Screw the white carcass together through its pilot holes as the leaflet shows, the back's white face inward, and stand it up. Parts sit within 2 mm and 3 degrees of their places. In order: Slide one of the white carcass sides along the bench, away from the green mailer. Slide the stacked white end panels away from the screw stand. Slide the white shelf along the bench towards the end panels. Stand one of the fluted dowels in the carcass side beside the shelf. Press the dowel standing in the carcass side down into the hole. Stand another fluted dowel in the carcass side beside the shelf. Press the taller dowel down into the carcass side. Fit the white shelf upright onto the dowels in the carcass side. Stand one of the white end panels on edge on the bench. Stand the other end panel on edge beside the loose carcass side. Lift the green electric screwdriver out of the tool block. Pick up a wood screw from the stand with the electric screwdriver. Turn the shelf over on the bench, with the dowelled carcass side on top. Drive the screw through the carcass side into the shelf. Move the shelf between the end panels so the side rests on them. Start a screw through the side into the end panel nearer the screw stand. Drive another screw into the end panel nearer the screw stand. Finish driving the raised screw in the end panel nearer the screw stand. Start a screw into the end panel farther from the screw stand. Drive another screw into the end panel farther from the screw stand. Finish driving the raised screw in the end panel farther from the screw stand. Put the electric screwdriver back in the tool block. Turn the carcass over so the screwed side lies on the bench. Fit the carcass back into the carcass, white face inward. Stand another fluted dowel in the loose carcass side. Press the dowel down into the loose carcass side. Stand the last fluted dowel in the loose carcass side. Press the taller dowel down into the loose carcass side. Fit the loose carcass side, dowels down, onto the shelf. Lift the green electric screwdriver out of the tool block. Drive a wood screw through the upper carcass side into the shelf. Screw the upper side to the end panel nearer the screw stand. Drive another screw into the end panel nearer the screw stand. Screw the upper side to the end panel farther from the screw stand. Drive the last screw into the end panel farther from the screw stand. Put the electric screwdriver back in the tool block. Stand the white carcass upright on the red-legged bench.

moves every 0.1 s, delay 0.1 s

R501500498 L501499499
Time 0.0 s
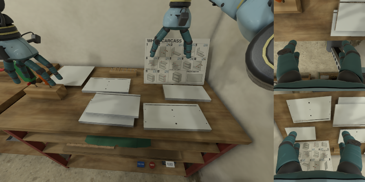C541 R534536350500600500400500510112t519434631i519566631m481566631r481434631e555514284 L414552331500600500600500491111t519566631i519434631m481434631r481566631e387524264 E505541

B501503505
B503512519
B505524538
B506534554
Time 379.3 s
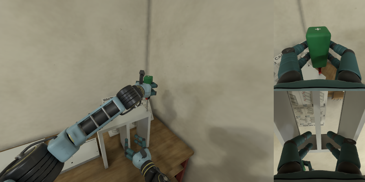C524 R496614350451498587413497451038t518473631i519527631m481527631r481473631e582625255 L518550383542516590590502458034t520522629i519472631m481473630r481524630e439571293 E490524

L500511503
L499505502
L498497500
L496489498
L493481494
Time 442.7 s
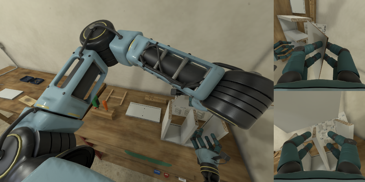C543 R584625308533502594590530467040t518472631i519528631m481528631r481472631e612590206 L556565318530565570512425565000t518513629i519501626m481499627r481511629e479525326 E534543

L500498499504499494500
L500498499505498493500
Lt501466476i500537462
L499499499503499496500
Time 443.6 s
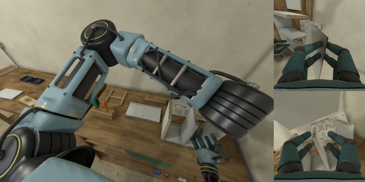C543 R584625308533502594590530467040t518472631i519528631m481528631r481472631e612590206 L557565318533559574506421561000t519513629i519501626m481499627r481511629e480525325 E534543

L499505504t500466475i500537462m500541449r500454447
L500508506
L501510508501500500500
L501511509
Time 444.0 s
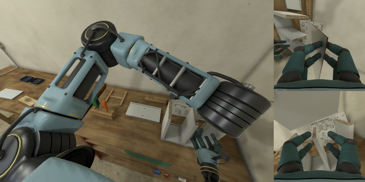C543 R584625308533502594590530467040t518472631i519528631m481528631r481472631e612590206 L557566319533559574506421561000t519513629i519501626m481499627r481511629e480526326 E534543

L501512509
L501512509
L501512509500500500500i500537463r500454446
hold
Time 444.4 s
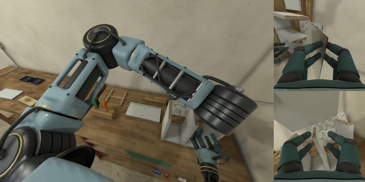C543 R584625308533502594590530467040t518472631i519528631m481528631r481472631e612590205 L558570322532558574506420560000t519513629i519501626m481499627r481511629e480528326 E534543

L500505503
L499501501
hold
L498499499501500499500i500537464m500541450
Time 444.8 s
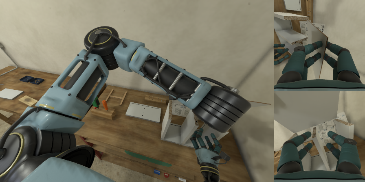C543 R584625308533502594590530467040t518472631i519528631m481528631r481472631e612590205 L559572324532559574507421560000t519513629i519501626m481499627r481511629e480529327 E534543

hold
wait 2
L499501501
L500503503
L500504504
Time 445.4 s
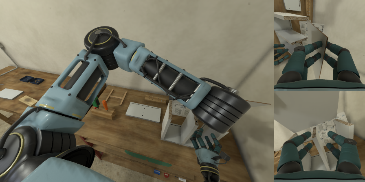C543 R584625308533502594590530467040t518472631i519528631m481528631r481472631e612590205 L559572324532559574507420560000t519513629i519501626m481499627r481511629e480529327 E534543

L500504504i500536465r500454445
L499504503
L499504502
L497502501
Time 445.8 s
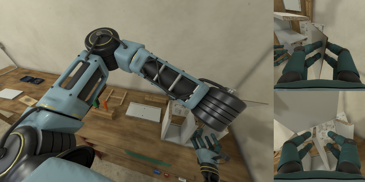C543 R584625308533502594590530467040t518472631i519528631m481528631r481472631e612590205 L559574325532559574507420560000t519512629i519501626m481499627r481511629e480530327 E534543

L496501500
L495499500
L495499500t499466474i500536466m500541451r500454444
L497499500500500500500
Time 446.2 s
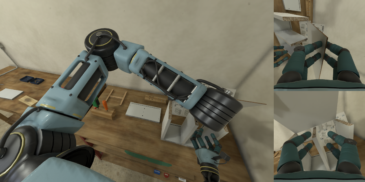C543 R584625308533502594590530467040t518472631i519528631m481528631r481472631e612590205 L559575326532558574507420560000t519512629i519501626m481499627r481511629e479530328 E534543

L499499499
L502499498501499501500
L503500498501499501500
L504500498501498502500
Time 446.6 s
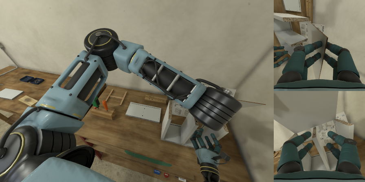C543 R584625308533502594590530467040t518472631i519528631m481528631r481472631e612590205 L558575326532559574507420560000t518512629i519501626m481499627r481511629e479530328 E534543

L504500498
L502500499
L501499500
L500497505498500499500i500536467m500541452
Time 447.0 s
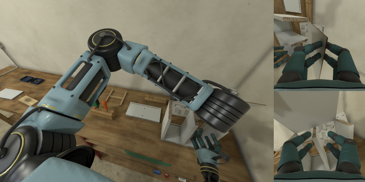C543 R584625308533502594590530467040t518472631i519528631m481528631r481472631e612590206 L560575326529559575508420559000t518512629i519501626m481499627r481511629e482530327 E534543

L501494509496500500500
L503491514493500501500
L504488518491501502500
L505486522489500502500
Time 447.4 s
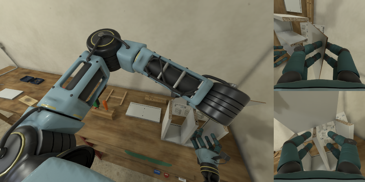C543 R585625308533502594590530467040t518472631i519528631m481528631r481472631e612590206 L561574328529562573508422562000t518512629i519501627m481499627r481511629e481530328 E534543

L506485525488500502500
L507485528487500503500
L508486530487500503500t501465474i500536468r500454443
L508487531486500503500e500500500
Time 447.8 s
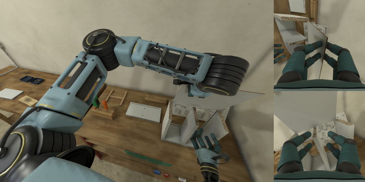C543 R585625308533502594590530467040t518472631i519528631m481528631r481472631e612590206 L563570335527572564511431572000t518512629i519501627m481499627r481511629e478531329 E534543

L509488531486500503500
L509490531486500503500
L509492531487500503500
L508494531487500503500
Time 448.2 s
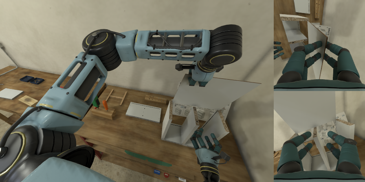C543 R585625308533502594590530467040t518472631i519528631m481528631r481472631e612590206 L566566345523582552514444582000t519512629i519501627m481499627r481511629e478531329 E534543

L508496530488500503500
L508498527489500503500t500465473m500541453r500454442
L507499524490500502500
L506500519492500502500
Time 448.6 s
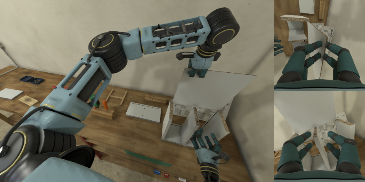C543 R585625308534502594590530467040t518472631i519528631m481528631r481472631e612590206 L568565354520590540516457589000t519512629i519501627m481499627r481511629e483532327 E534543

L505500514494500501500
L503499509
L500499504499500501500
hold
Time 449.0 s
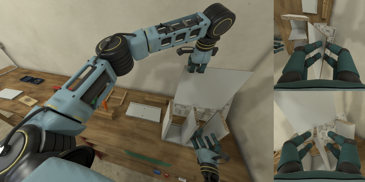C543 R584625308533502594590530467040t518472631i519528631m481528631r481472631e611590205 L570565359519593532517465592000t519512629i519500627m481499627r481511629e486534325 E534543

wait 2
Lm500541454
hold
L498496498
L498492497501499500500
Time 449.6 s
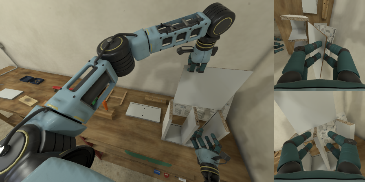C543 R584625308533502594590530467040t518472631i519528631m481528631r481472631e612590205 L570565360518593531517466592000t519512629i519500627m481499627r481511629e487534325 E534543

L496488493503500500500
L495487490504500500500
L492488484506500499500
L491490478507500498500
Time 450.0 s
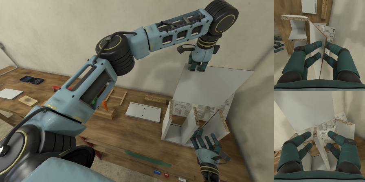C543 R584625308533502594590530467040t518472631i519528631m481528631r481472631e611590205 L569562358518593533517464592000t519512629i519500627m481499628r481510629e486532325 E534543

L490493474509501497500e482492506
L489496470510501497500e481492505
L488500467511501496500
L488503465512500496500
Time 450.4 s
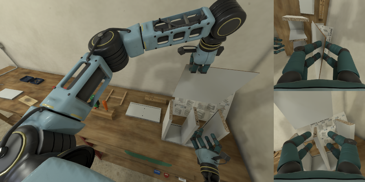C543 R584625308533502594590530467040t518472631i519528631m481528631r481472631e612590205 L567560352520589541517455588000t519512629i519500627m481499628r481510629e481530327 E534543

L488506464513500496500
L488508464513500496500
L489510465514500496500
L489513466514500496500
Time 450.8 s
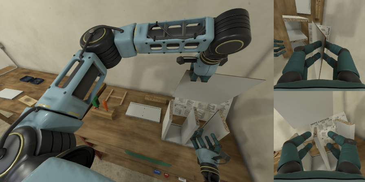C543 R584625308533502594590530468040t518472631i519528631m481528631r481472631e612590205 L564561341523581553515443581000t519512629i519500627m481499628r481510629e477528328 E534543

L489515467514500496500
L489517468514500496500
L490517470513501496500t500466473r500455441e507496496
L491516473512500496500
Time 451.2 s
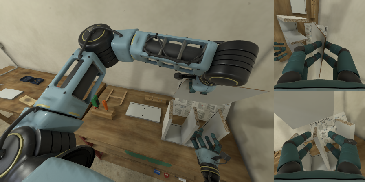C543 R584625308533502594590530467040t518472631i519528631m481528631r481472631e612590205 L561566331526571565512431571000t519512629i519500627m481499628r481510629e477527327 E534543

L493513478510500496500
L494510483507500497500
L495506489505500498500
hold
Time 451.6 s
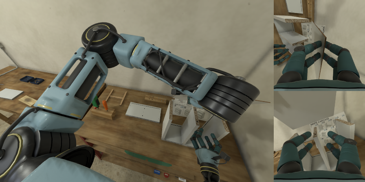C543 R584625308533502594590530467040t518472631i519528631m481528631r481472631e612590206 L559570324529562573510422562000t519512628i519500627m481498628r481510629e480527326 E534543

hold
L498499499
L498499499500500499500
hold
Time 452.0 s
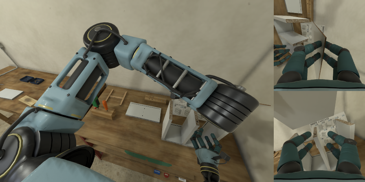C543 R584625308533502594590530467040t518472631i519528631m481528631r481472631e612590205 L558571323529560574510421561000t519512628i519500627m481498628r481510629e480527326 E534543

hold
L499499500498501499500
L499500501495501499500
L500500502492501499500
L500501503491501499500
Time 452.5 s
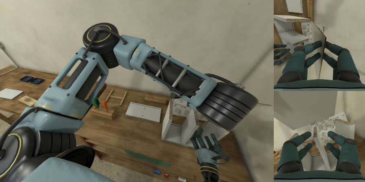C543 R584625308533502594590530467040t518472631i519528631m481528631r481472631e612590206 L559572323530562573510422562000t519512628i519500627m481498628r481510629e480527326 E534543

hold
hold
L498499499499501499500
hold
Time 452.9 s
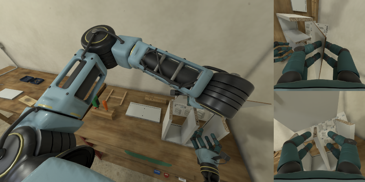C543 R584625308533502594590530467040t518472631i519528631m481528631r481472631e612590205 L559572324530567567510427568000t519512628i519500627m481498628r481510629e478528327 E534543

hold
hold
hold
L499502501i500536468
L499504503
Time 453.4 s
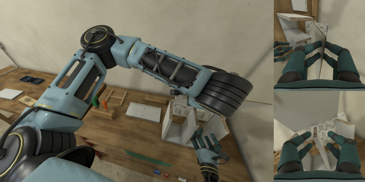C543 R584625308533502594590530467040t518472631i519528631m481528631r481472631e612590205 L559572324531568567511428568000t519512628i519500627m481498628r481510629e477528328 E534543

L500505504
L500505504500500500500
L500504503
L499503502
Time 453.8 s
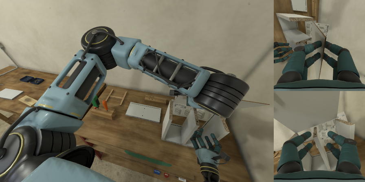C543 R584625308533502594590530467040t518472631i519528631m481528631r481472631e612590205 L559574325531568567511428568000t519512628i519500627m481498628r481510629e477529328 E534543

L498502501500500499500
L496500500
L496499500
L495499500
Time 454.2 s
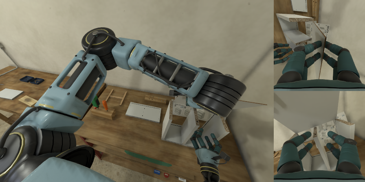C543 R584625308533502594590530467040t518472631i519528631m481528631r481472631e612590205 L559575326531568567511428569000t519512628i519500627m481498628r481510629e477530328 E534543

hold
hold
hold
hold
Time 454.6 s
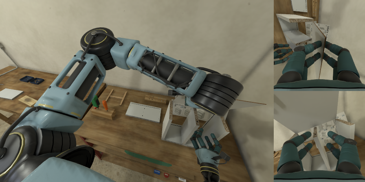C543 R584625308533502594590530467040t518472631i519528631m481528631r481472631e612590205 L558575326531568566511428569000t519512628i519500628m481498628r481510629e476530329 E534543

L500499499500499500500
L501499498
L503499498500499501500
L503499498501499501500
L503499498501499501500
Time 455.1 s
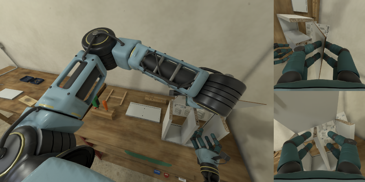C543 R584625308533502594590530467040t518472631i519528631m481528631r481472631e612590205 L559575326530569567511428569000t519512628i519500628m481498628r481510629e477530328 E534543

L503500498501499501500
L502500499
hold
hold
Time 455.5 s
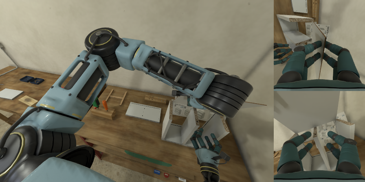C543 R584625308533502594590530467040t518472631i519528631m481528631r481472631e612590206 L561575326528568567512428568000t519512628i519500627m481498628r481510629e480530327 E534543

hold
L499497504498500500500
L501494509496500500500
L502490514493500501500
L503488518491500501500m500541454r500455440
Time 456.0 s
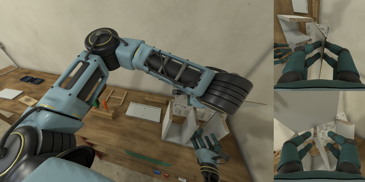C543 R584625308533502594590530467040t518472631i519528631m481528631r481472631e612590206 L561575327528570566512429570000t519512628i519500627m481499628r481510629e479530328 E534543

L504487522489500502500
L505486526488500502500
L506486529487500502500
L507487531486500502500
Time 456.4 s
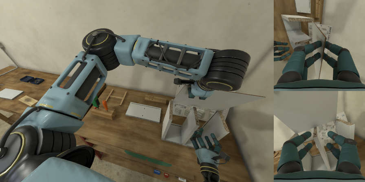C543 R584625308533502594590530467040t518472631i519528631m481528631r481472631e612590206 L563571333525577558514438577000t519512628i519500627m481498628r481510629e477530329 E534543

L507488532486500503500
L507489533486500503500
L507491533486500503500
L507493532486500503500
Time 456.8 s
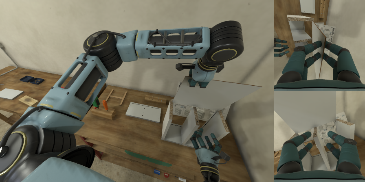C543 R585625308533502594590530467040t518472631i519528631m481528631r481472631e612590206 L565567342522586545516451586000t519512628i519500627m481498628r481510629e478532329 E534543

L507494531487500503500
L507496530488500502500
L507497527489500502500
L505498524491499502500
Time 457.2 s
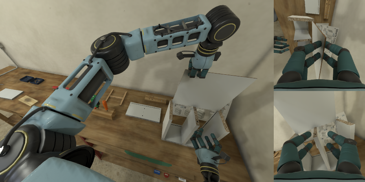C543 R584625308534502594590530467040t518472631i519528631m481528631r481472631e612590205 L568566352518593531518466592000t519512628i519500628m481498628r481510629e484533327 E534543

L504498519493499501500
L502499514495500501500
L501499509497500500500
L499499504
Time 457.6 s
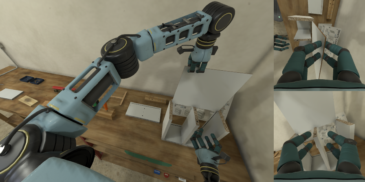C543 R584625308534502594590530467040t518472631i519528631m481528631r481472631e611590205 L570566359515596521519476595000t519512628i519500627m481498628r481510629e491534323 E534543

hold
hold
hold
L498504499
L498510499
